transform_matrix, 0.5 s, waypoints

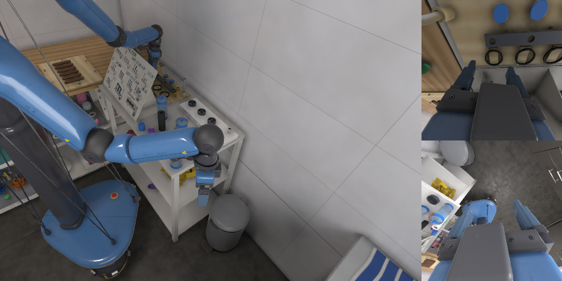R 591 -300 270, 0 0 -100, 0 -100 0, 94. L 303 669 103, -16 -6 -99, 38 -93 0, 70. Base. Camera 534 -723 931, 10 69 -72, 99 -4 11
right matrix: 1.000 0.000 0.000 0.591 0.000 -1.000 0.000 -0.300 0.000 0.000 -1.000 0.270; gripper: 0.094
left matrix: 0.912 0.377 -0.159 0.303 0.372 -0.926 -0.064 0.669 -0.172 -0.001 -0.985 0.103; gripper: 0.070
base: 0.000 0.000 0.000

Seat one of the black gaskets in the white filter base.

left matrix: 0.912 0.377 -0.159 0.291 0.372 -0.926 -0.064 0.658 -0.172 -0.001 -0.985 0.064
